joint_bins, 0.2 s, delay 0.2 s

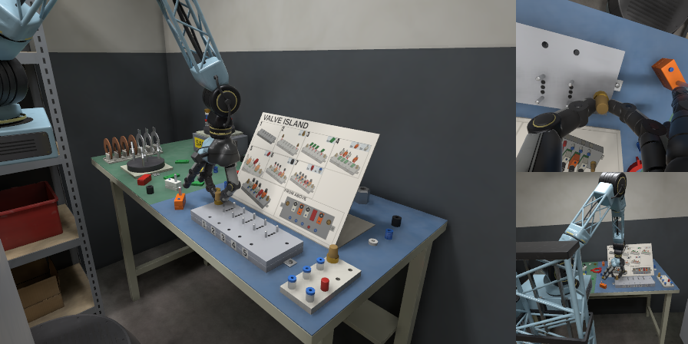R joints 45 41 20 119 -22 27 -115, 544 -244 62, -3 8 -100, -28 95 9, 13, tips 0 -20 175, 30 110 169, 0 16 177, -30 111 168. Torso joints 593. Base. Camera 150 -1007 443, 54 77 -35, 82 -57 0

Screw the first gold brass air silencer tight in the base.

114 124 111 133 159 116 185 0 128 128 128 128 128 127 128 128 128 128 125 129 128 128 128 128
